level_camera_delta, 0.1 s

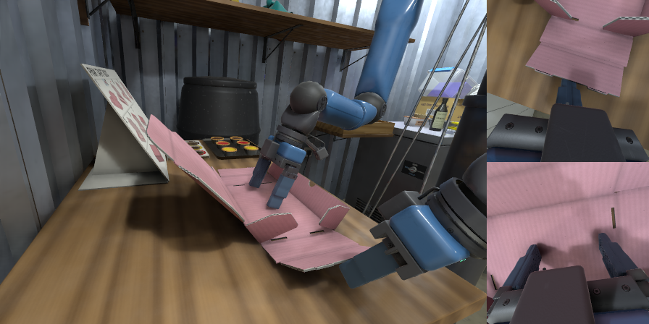R 64 229 470, -34 93 -12, -34 0 94, 93. L 154 212 222, -40 84 37, 86 20 47, 0. Base. Camera 1068, 2 32 95, 100 -7 0

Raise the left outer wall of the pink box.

R500514503504500500501 L489497528500508495501 B500500500
